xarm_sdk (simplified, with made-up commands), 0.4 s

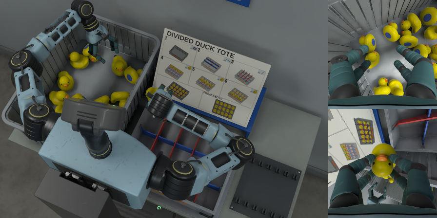R 390 -29 244, 47 24 -85, -88 25 -41, 25, tips 19 -21 130, 19 20 131, -19 21 131, -19 -22 131. L 509 255 205, -21 -46 -86, -90 43 -1, 53, tips 18 35 131, 19 -34 131, -19 -34 131, -19 34 131. Base. Camera -240 -343 1699, 37 18 -91, 40 -92 -1
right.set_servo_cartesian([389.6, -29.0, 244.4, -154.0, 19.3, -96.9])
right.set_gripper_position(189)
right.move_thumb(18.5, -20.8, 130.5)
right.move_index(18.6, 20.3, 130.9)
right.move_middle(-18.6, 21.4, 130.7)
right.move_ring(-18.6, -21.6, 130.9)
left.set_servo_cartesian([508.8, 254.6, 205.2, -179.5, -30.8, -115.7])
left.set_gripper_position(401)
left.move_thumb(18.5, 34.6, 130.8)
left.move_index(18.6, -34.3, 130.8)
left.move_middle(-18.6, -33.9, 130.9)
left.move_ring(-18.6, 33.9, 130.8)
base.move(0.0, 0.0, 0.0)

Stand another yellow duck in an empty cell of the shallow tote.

right.set_servo_cartesian([377.5, -124.4, 197.8, -172.5, 16.7, -156.1])
right.set_gripper_position(79)
right.move_thumb(18.0, -9.7, 127.3)
right.move_index(18.6, 1.0, 124.1)
right.move_middle(-18.6, 3.0, 124.5)
right.move_ring(-18.6, -2.7, 123.9)
left.set_servo_cartesian([562.2, 258.5, 137.1, -173.9, -14.7, -143.9])
left.move_thumb(18.5, 34.4, 130.8)
left.move_index(18.6, -33.9, 130.8)
left.move_middle(-18.6, -34.2, 131.0)
left.move_ring(-18.6, 34.2, 130.8)
base.move(-0.2, 0.0, 0.0)
